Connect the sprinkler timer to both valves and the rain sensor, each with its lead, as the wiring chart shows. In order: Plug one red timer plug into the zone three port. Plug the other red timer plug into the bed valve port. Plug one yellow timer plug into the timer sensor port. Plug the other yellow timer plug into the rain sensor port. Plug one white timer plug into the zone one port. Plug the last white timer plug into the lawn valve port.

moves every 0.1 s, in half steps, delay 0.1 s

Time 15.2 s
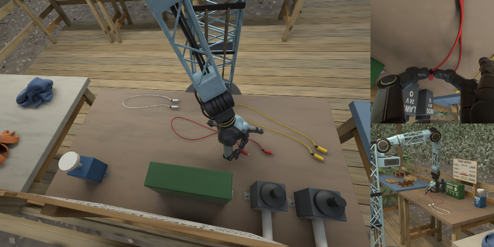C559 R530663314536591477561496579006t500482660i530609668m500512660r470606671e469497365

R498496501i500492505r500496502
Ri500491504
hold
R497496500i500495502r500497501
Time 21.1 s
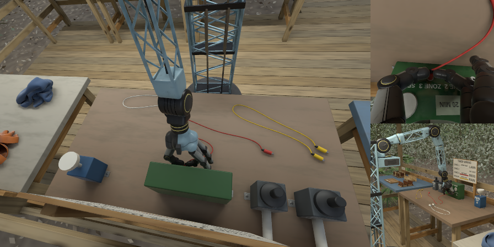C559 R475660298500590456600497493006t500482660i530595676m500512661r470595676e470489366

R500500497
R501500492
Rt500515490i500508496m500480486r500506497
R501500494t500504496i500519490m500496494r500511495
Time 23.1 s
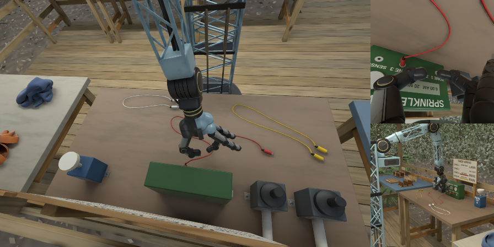C559 R496648306515590460596496528020t500477657i530623659m500520660r470617663e468478371

R568494518499464498500
R568498515500464500500
R571502512502464499500
R570504514502464499500r500506495
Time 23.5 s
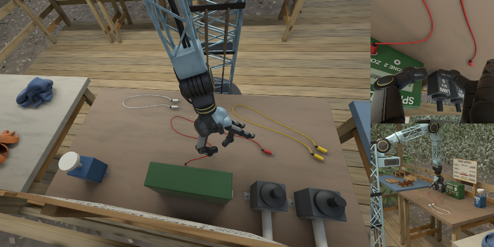C559 R511647310525590465585497553020t500477657i530623659m500520660r470615665e468478371

R567506513502464499500
R567508513502464499500
R568512512500464497500r500505496
R567514510500464497500r500505496
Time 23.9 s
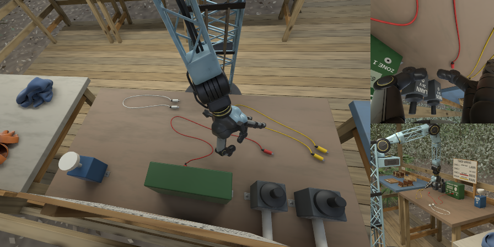C559 R526648312534591474567496574020t500477657i530623659m500520660r470618663e468482369

R564516510500464500500r500505496
R566520512500464500500r500504496
R567524510500464500500r500503497e506550485
R559528509502466499500e506554485
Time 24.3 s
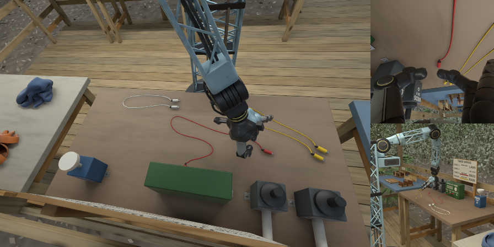C559 R541653315539591485544496589020t500477657i530623659m500520660r470623659e468491367

R552530507502470499500
R538528506500480500500
R524524504499490498500
R511514504499496498500
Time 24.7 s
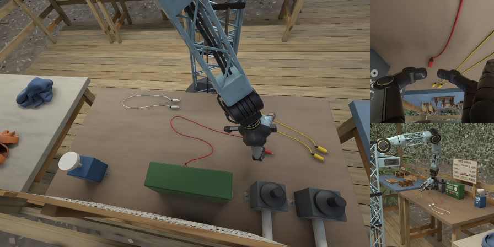C559 R551659316541591493526496596020t500477657i530623659m500520660r470624657e470501363

hold
hold
R510514500
R517530496
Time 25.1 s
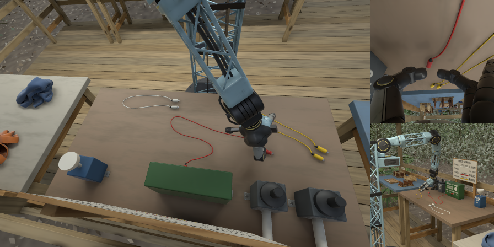C559 R552660316542590493526496597020t500477657i530623659m500520660r470624657e470504363

R517540496
R512538498
R504534502
R500526500
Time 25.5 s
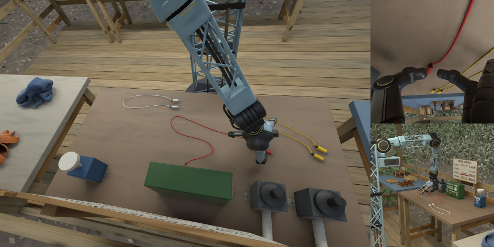C559 R555669316542590493525495597020t500477657i530623659m500520660r470624657e474511361

R500516500
R500506500
Ri500503497
hold
R500502500498498501500t500501500i500502498m500499500
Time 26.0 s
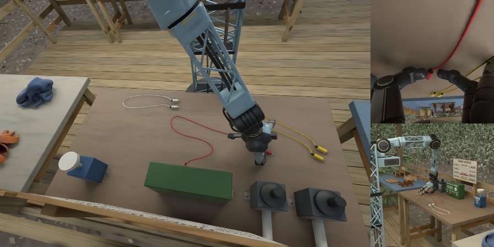C559 R555671315542590493526495597020t500477657i530623658m500520660r470624657e474514361

Rt500505500m500495500
hold
R500500500m500495500
Rt500503500i500501499m500495500
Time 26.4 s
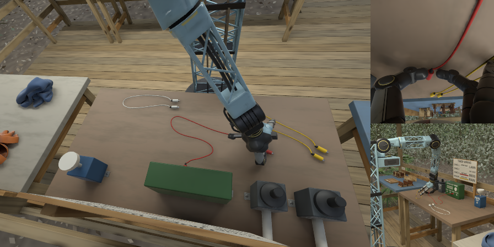C559 R555671315542591494525495597013t500481657i530623658m500516660r470624657e475514360

Rt500503500m500495500
Rt500503500m500495500
Rt500502499m500496498
Rt500509495i500498502m500485492r500495505
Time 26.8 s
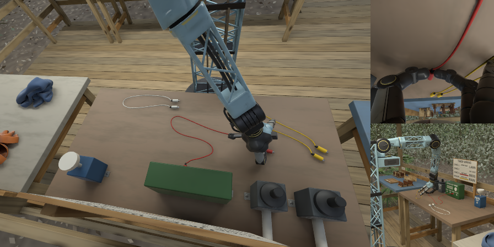C559 R555671315542591494525495597008t500482658i530623658m500513660r470624657e475514360

Rt500515491i500494505m500476485r500493506
R500500500t500517489i500491507m500473482r500493506
R497490500t500518489i500490508r500492506
R494476499i500492506r500492506
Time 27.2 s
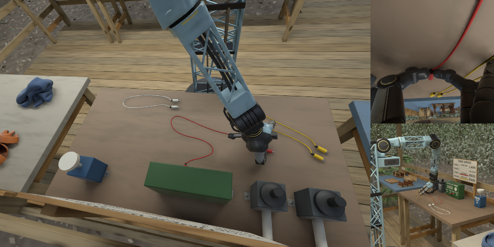C559 R555671316542591494525495597007t500482659i530622660m500512660r470619662e475514360

R493468501t500519488i500492506m500473482r500492506
R494466502i500492505r500492505
R496468501i500492505m500473481r500492505
R496472501i500492505r500493504
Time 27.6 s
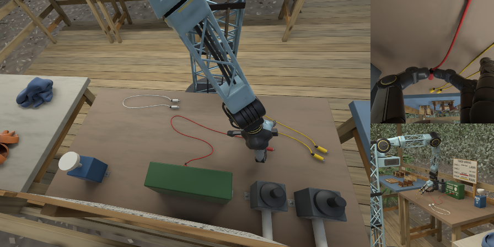C559 R554664316542591493525496597006t500482659i530610669m500512661r470608670e473506362

R496484501i500492505r500492504
Ri500492504
Ri500495503r500494503
Ri500497501r500494503
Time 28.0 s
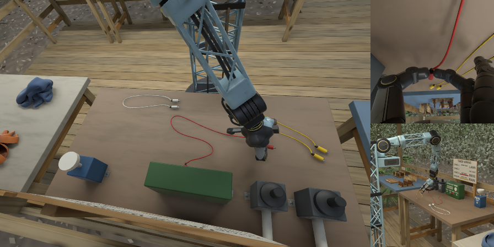C559 R553661316542591493525496597006t500482659i530602673m500512661r470601674e472505362

R500498500i500497501
R504486499500504500500
R510474497500510500500i500497501
R519468495500520500500
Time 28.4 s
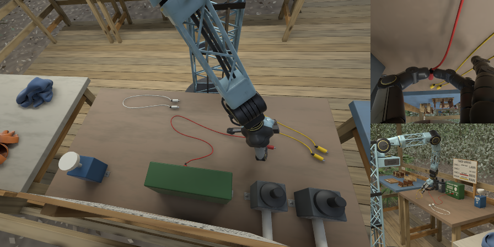C559 R553660316542591493526496596006t500482659i530597675m500512661r470595676e473504362

R523468494500530500500
R529472495500536500500
R531476494501536502500
R532482492501536502500
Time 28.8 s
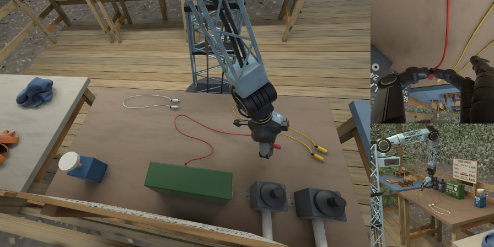C559 R558654314540590484545496589006t500482659i530595676m500512661r470595676e485492361

R532486492498538501500
R531490491498538501500
R532492492500538503500
R531494491501538502500
